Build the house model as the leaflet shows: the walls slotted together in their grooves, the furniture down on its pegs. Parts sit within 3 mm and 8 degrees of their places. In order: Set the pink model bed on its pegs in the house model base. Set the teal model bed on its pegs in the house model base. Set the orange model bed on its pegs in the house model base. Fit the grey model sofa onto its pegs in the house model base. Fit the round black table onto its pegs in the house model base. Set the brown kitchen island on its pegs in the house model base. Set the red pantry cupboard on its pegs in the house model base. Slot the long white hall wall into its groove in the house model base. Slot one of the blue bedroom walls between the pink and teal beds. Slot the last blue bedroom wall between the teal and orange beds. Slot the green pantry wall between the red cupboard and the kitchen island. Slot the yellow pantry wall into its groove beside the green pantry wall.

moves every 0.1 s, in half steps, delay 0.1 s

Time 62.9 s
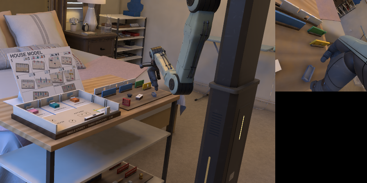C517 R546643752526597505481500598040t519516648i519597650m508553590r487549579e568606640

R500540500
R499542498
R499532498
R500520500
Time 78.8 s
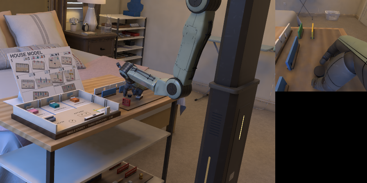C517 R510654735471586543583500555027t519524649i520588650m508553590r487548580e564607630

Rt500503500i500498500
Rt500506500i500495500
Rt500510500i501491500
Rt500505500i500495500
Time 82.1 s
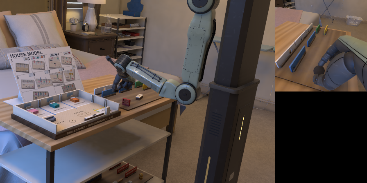C517 R490636697460586532561499580013t520534648i521579650m508554576r487551567e574608619

R451496407498474501500
R449498408497474500500
R448498407497474500500
R448498407498474501500
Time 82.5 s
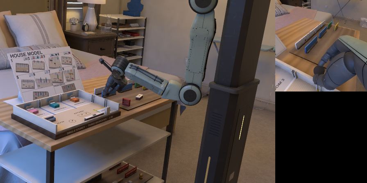C517 R479635676455586524545498589013t520534648i521579650m508554576r487551567e576608619

R449500406500474500500
R449502406500474500500
R448504407497474500500
R449506408497474500500
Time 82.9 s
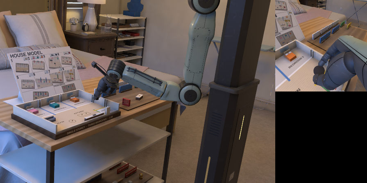C517 R468635655451586516528498596013t520534648i521579650m508554576r487551567e574608619

R449508408498474501500
R448514407498476501500
R449518408498476501500t502511497i501489497r500501500
R454526415497476500500
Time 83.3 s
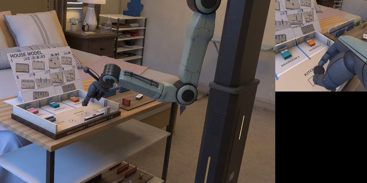C517 R456637635449586507510498599013t520534648i521579650m508554576r487551567e568608617

R459534426497478500500
R473538450500486500500
R484534475500492500500
R493522490
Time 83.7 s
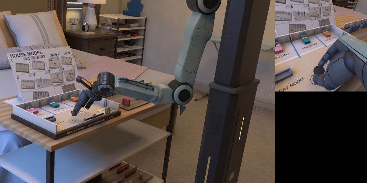C517 R448644619449586500496498600013t521534648i521578650m508554576r487552567e563607615

hold
R500500500498500501500
hold
hold
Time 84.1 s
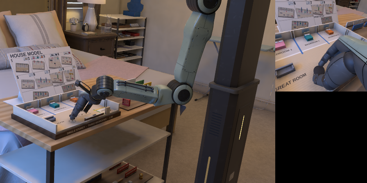C517 R447647617449586498494498600013t521534648i521578650m508554576r487552567e563607615

R501506502
R500510503
R498512501
R500510500
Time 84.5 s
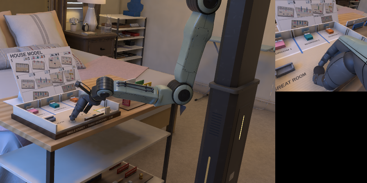C517 R447648618449586498494498600013t521534648i521578650m508554576r487552567e563607615

R502510499
R500508500
R500504500
hold
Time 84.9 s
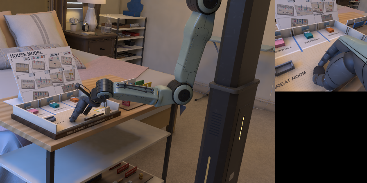C517 R447650618449586498494498600013t521534648i521578650m508554576r487552567e563607615

hold
Rt500508498i501492498
Rt500503499i500497499
Rt500499500i500501500
hold
Rt500499500i500501500
Rt500499500
Rt500497500i500503500
Rt500496500i499504500
Rt500497500i500503500m500500501r500500501
Rm500499506r500498505
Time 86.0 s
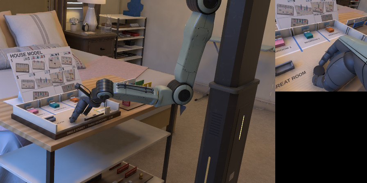C517 R447650617449586498494498600019t520530648i520583650m508554576r487552567e563607615

Rt500498500i500501500m500500507r500499506
Rt499498500i499502500m500500507r500499506
R500496500m500500507r500499506
R500480500m500500503r500499505
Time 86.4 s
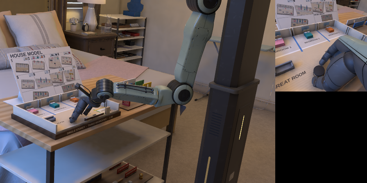C517 R447650617449586498494498600023t520527648i520585650m508553582r487551573e563607615

R500460500t500498500i500502500m500500503r500498505
R500434500t500495500i500505500m500500503
R501416504t500491500i500508500
R510414517504504499500t500489500i500510500
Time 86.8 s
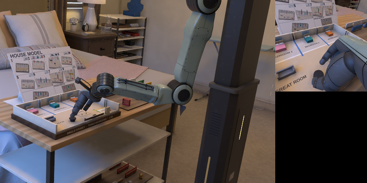C517 R447641617449586498494498600026t520525648i520588650m508553587r487549579e563607614

R521422534508508497500t500488500i500511500
R531436554509510498500t500491500i500509500
R541450572510514497500t500494500
R548466581512516496500
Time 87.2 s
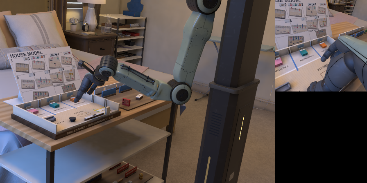C517 R451624625450586504499494600046t519512648i519600650m508553589r487548579e562607615

R551476584510514497500
R550484587509514498500
R551490589509514498500
R550494587509512498500
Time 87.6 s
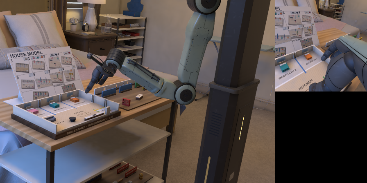C517 R462618644453587515509487599049t520509648i519603650m508553589r487548579e568608618

R553496588508512497500
R553498588506512498500
R551500589504512499500
R551502589503512500500
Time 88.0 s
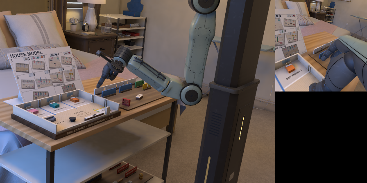C517 R474616664456587523517483597049t520509648i519603650m508553589r487548579e577608619

R553504590502510499500
R553506590502510499500
R551508589501510502500
R551508589500508503500
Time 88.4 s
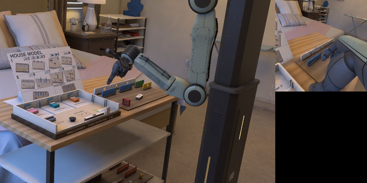C517 R486617684458587526524483596049t520509648i519603650m508553589r487548579e582608617

R553508590497508502500
R551510589497508502500
R550512587497506502500
R550514587495506504500
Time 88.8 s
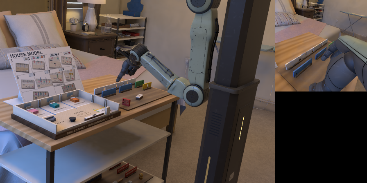C517 R497619703458587526529486595049t520509648i519603650m508553589r487548579e582608614

R550514587495506504500
R550518587494504505500
R551520589492504506500
R549524586492504506500
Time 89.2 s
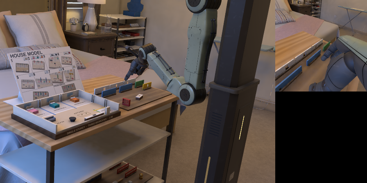C517 R508622722456587523532492594049t520509648i519603650m508553589r487548579e577608617

R545526576492502506500
R531532554494502505500
R517540530495502504500
R507542512
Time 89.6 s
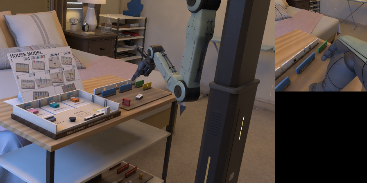C517 R517628738452586517533500594049t520509648i519603650m508553589r487548579e573608624

R501540502
R500528500
R500510500
hold
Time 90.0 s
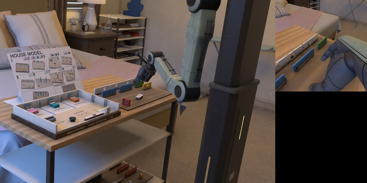C517 R518636739451586517534501594049t520509648i519603650m508553589r487548579e573608623

hold
hold
B493500500
R500500500 B480500500
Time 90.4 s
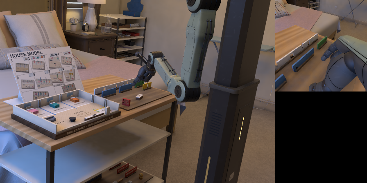C517 R518636739451586517534500594049t520509648i519603650m508553589r487548579e573608623

B468500500
B463500500
B467500500
B479500500
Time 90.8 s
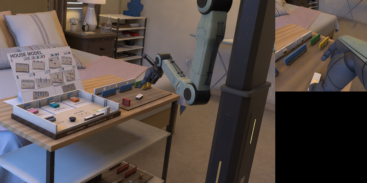C517 R530635730451586517534500594049t520509648i519603650m508553589r487548579e583608616

hold
hold
hold
hold
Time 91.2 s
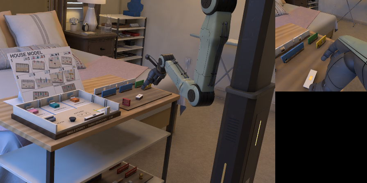C517 R531636729451586517534500594049t520509648i519603650m508553589r487548579e587608612

hold
hold
hold
hold
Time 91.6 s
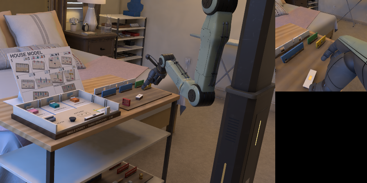C517 R532636729451586517534500594049t520509648i519603650m508553589r487548579e587608612

hold
hold
R502512499
R500526500
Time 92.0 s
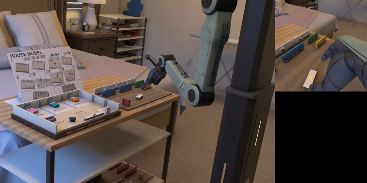C517 R532636729451586517534500594049t520509648i519603650m508553589r487548579e587608612

R500534500
R500534500502500499500
R502520499
hold
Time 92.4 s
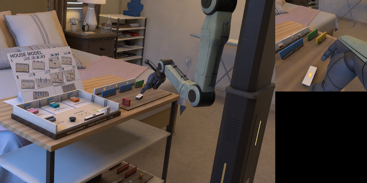C517 R532643729452586518534500594049t520509648i519603650m508553589r487548579e588608611

hold
hold
R488512504
R476524508
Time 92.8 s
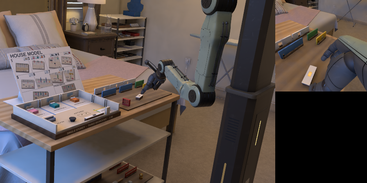C517 R532643729452586518534500594049t520509648i519603650m508553589r487548579e588608611

R466536511
R467544512
R480540507
R494528502
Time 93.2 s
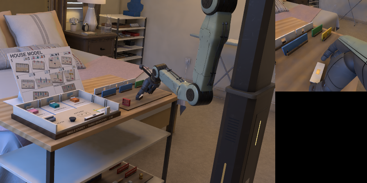C517 R525652731452586517534500594049t520509648i519603650m508553589r487548579e586608615

R500512500
hold
hold
R500500500t500504500i500498500
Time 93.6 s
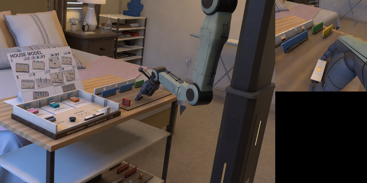C517 R525654731452586518534500594049t520509648i519603650m508553589r487548579e585608615

Rt500507500i500495500
Ri500492500
Rt500506500i500495500
Rt500504500i500495500
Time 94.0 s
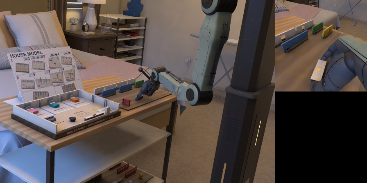C517 R525654731452586518534500594040t520515648i519597650m508553589r487548579e585608615

Rt500499500i500499500
Rt500506500i501493500m500500499r500500499
Rt501513499i502486499m500500496r500500497
Rt501520497i502481497r500500496
Rm500500496
Rt501521497i502480497m500500496r500500497
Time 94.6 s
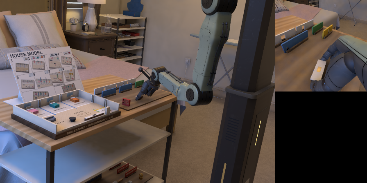C517 R525654731452586518534500594037t520517648i520593650m508553586r487548577e585608615

Rt501520497i502481497m500500496r500500497
R500498500t501519498m500500496r500500497
R500490500t501518498i502482497m500500496r500501497
R500480500i502483498r500501497
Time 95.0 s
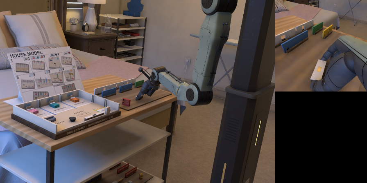C517 R525654731452586518534500594036t519518648i520593650m508553581r487548573e585608615

R500468500t502517498i502484498m500500497r500501497
R500458500t502516498m500501497r500501497
R500462500t501515498i501485498
R500472500r500501498
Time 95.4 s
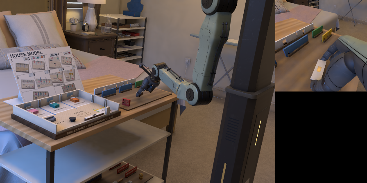C517 R525648731452586518534500594036t520518649i520593650m508553577r487550569e585608615

R500486500r500502499
R500496500
Rt501514498
Ri502486498
R499498498
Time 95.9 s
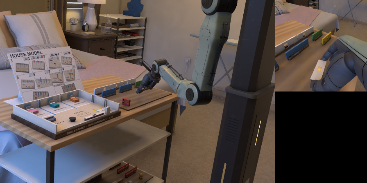C517 R525644731452586518534500594037t520518648i519593650m508554576r487552568e585608615

R490494487
R478488471500502500500
R462484449500506500500t501516498i502485498
R450484433498506501500
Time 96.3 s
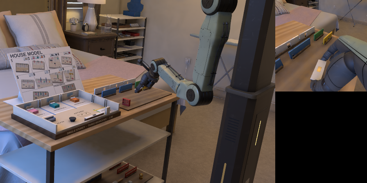C517 R521642727452586519535500594037t520518648i519593650m508554576r487552568e586608614

R442488423498506501500
R439488421500506500500
R440490420500506500500
R440492420498506501500
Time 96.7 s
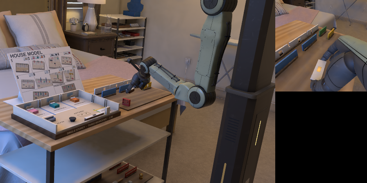C517 R509639710453586522540499592037t520518648i520593650m508554576r487552568e587608610

R437492420498506501500
R437492420498506501500
R437494420498506501500
R439494418498506501500
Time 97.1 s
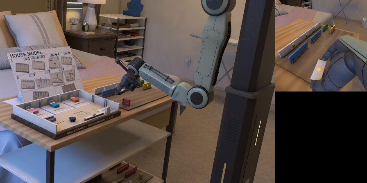C517 R495637692454585524546499589037t520518648i520593650m508554576r487552568e586608610

R437496420500506500500
R437498420499506498500
R436500418497506500500
R436502418497506500500
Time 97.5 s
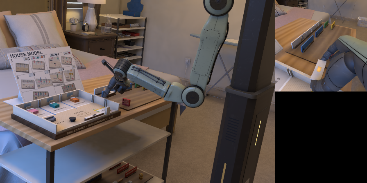C517 R482636674455585528551499586037t520518648i520593650m508554576r487552568e579608611

R437504420497506500500
R439506418497506500500
R439510418498506501500
R438516421498506501500
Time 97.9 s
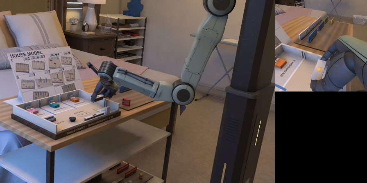C517 R469637656457585530555499583037t520518648i520593650m508554576r487552568e566606609

R444528429499504498500
R454538439499504498500
R471538462
R487532482
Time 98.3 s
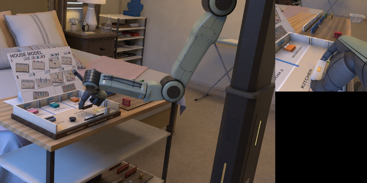C517 R457644642458585532559498581037t520518648i520593650m508554576r487552568e553602605

R498520494
hold
hold
hold
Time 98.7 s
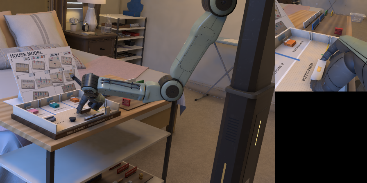C517 R457647640458585531559499581037t520518648i520593650m508554576r487552568e551601604

R500502503498502501500
R500504503
R500506503
R498506501
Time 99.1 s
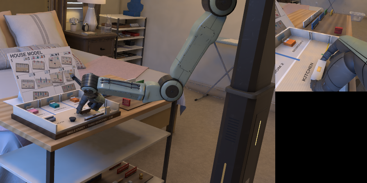C517 R456648641458585531559500581037t520518648i520593650m508554576r487552568e551601604

R500508500
R500510500
R500510500
R500506500
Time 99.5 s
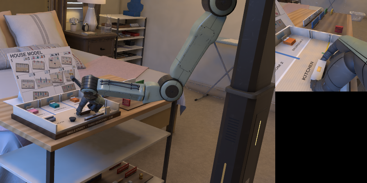C517 R456650641458585531559500581037t520518648i520593650m508554576r487552568e551601604

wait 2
Rt500512499i501488499
Rt500504500i500496500
Rt500499500i500501500
hold
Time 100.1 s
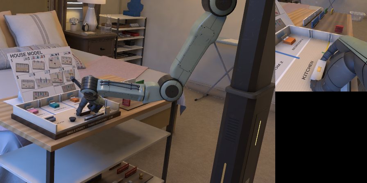C517 R456650641458585531559500581038t520517649i519594650m508554576r487552568e551601604

R500502500t500499500i500501500
hold
Rt500497500i500503500
Rt500495500i500504500
Rt500495500i500505500
Rt499495500i500505500
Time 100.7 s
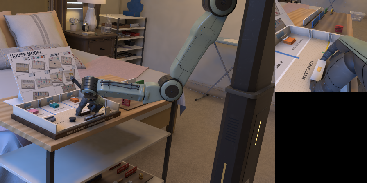C517 R456651641458585531559500581043t520514649i520597650m508554576r487552568e551601604

hold
Rt499496500i500504500m500499506r500498505
R500498500m500499507r500499506
R500482500i500500499m500500507r500499506
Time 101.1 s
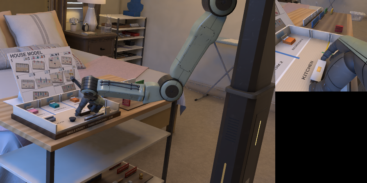C517 R456651641458585531559500581048t520510649i520602650m508553579r487551570e551601604

R502464503t500502500i500499500m499500509r500498508
R516454515t500507500i500495500
R532456533501498504500t500511500i500492500
R551464552500496507500t500512500i500490500
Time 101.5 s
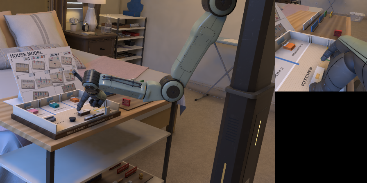C517 R459643643457585531559500581045t519512649i520600650m508553589r487548579e552601605

R565474566499494506500t500511500i500489500
R570482573498494501500t500510500i500489500
R571488574499496498500t500509500i500488500
R571494574498498497500t500509500i500494500
